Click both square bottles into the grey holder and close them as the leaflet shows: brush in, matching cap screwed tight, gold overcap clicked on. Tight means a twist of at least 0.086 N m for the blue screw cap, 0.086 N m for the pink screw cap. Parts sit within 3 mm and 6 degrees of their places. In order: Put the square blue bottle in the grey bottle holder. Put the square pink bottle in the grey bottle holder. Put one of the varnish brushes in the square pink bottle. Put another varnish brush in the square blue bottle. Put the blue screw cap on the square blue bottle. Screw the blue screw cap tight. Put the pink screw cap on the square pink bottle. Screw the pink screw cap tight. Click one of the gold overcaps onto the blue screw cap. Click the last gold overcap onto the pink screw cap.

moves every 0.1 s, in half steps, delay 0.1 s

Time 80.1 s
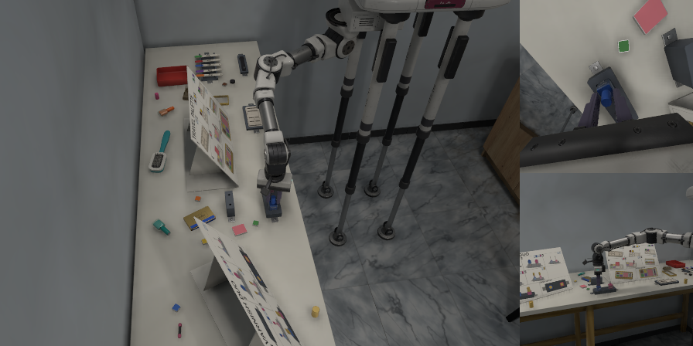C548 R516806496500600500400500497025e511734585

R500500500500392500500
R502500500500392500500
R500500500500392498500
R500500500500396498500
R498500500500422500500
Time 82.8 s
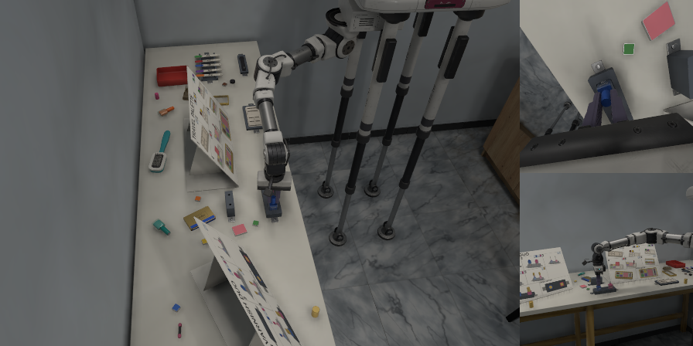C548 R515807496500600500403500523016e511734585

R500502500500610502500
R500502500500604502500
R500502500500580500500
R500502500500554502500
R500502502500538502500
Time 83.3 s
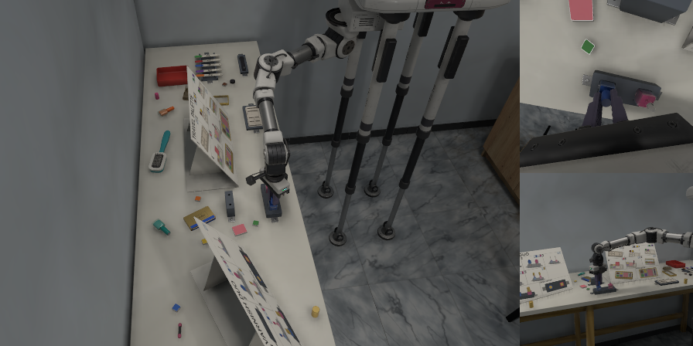C548 R516807496501600500452500588016e511732585

R500502502500536500500
R500502502502536500500
R500502500502540500500
R500502500502564500500
R500502502502590502500
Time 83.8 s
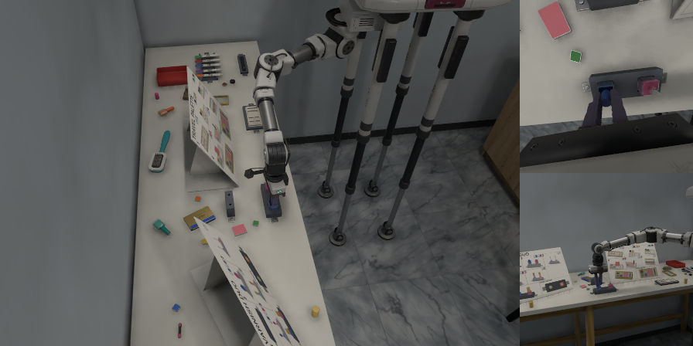C548 R516807496500600500492500600016e511732585

R500502502502604502500
R500502502502608500500
R500502502502608500500
R500502502502604500510
R500502502502578500509
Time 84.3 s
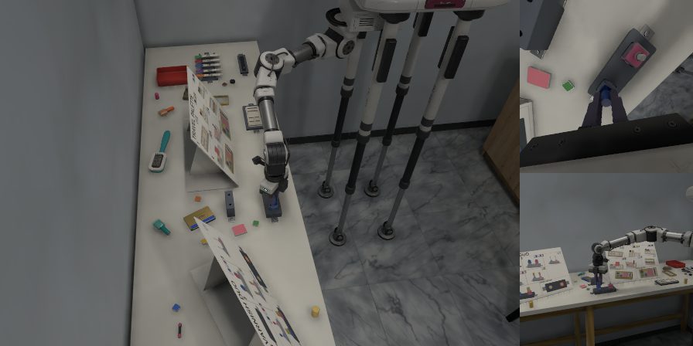C548 R516807496500600499575500566016e512729585

R500502502502546500500
R500502502502520500500
hold
hold
R500500500500500500500
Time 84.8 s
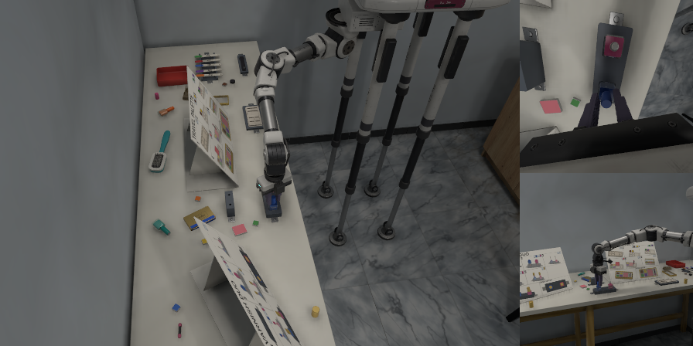C548 R515807496500600500588500548025e512729585

hold
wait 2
R500498500500458500500
R500498500500414500500
R500500500500392500500
R500502500500390500500
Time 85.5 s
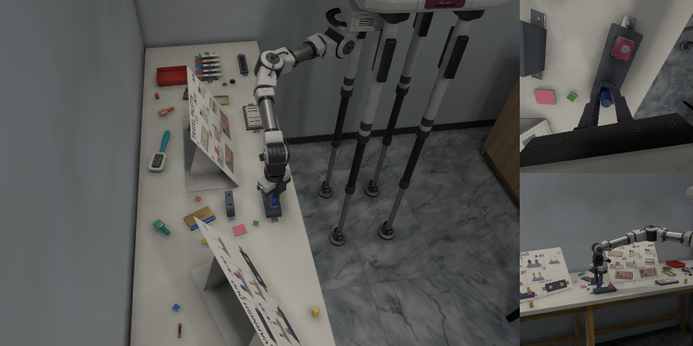C548 R515807496500600500564500577025e512730585

R500500500500390500500
R500500500500390500500
R500500500500392500500
R500500498500392498500
R500500500500390500500
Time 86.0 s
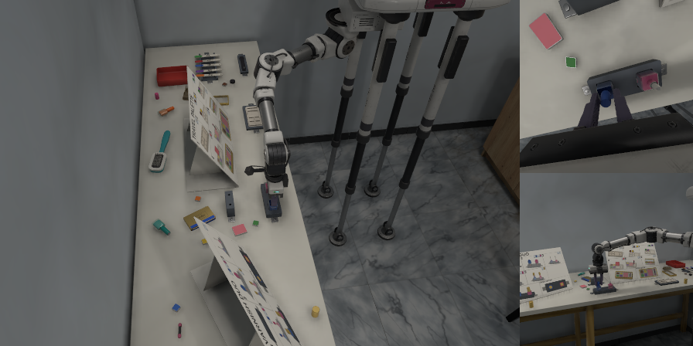C548 R516807496500600500464500593025e511732585

R500500500500390500500
R500500500500390500500
R500500500500392500500
R500500500500390500500
R500500500500390500500
